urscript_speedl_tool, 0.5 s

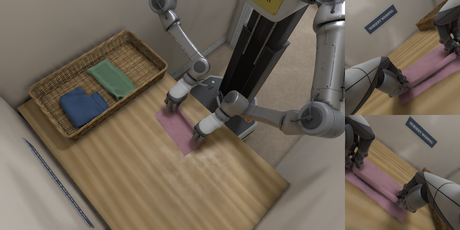R 66 1061 585, -16 98 -13, -75 -21 -63, 0, tips 17 42 134, 26 55 136, 7 54 136, -11 53 132. L 170 1059 446, -17 98 -12, 79 21 58, 0, tips 17 -41 135, 26 -55 136, 7 -54 136, -12 -54 132. Base. Camera 1089, 5 89 46, 100 -6 0

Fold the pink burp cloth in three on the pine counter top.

speedl(in_tool([0.000, 0.000, 0.000, 0.00, 0.00, 0.00]), a=5) # right
rq_move(168) # right
set_thumb([-0.008, -0.056, 0.009]) # right
set_index([0.001, 0.046, 0.002]) # right
set_middle([-0.002, 0.043, 0.002]) # right
set_ring([0.000, 0.032, -0.002]) # right
speedl(in_tool([0.000, 0.002, 0.000, 0.00, 0.00, 0.00]), a=5) # left
rq_move(169) # left
set_thumb([-0.007, 0.056, 0.009]) # left
set_index([0.001, -0.050, 0.004]) # left
set_middle([0.000, -0.042, 0.002]) # left
set_ring([0.000, -0.032, 0.000]) # left
set_base([0.000, 0.000, 0.000])
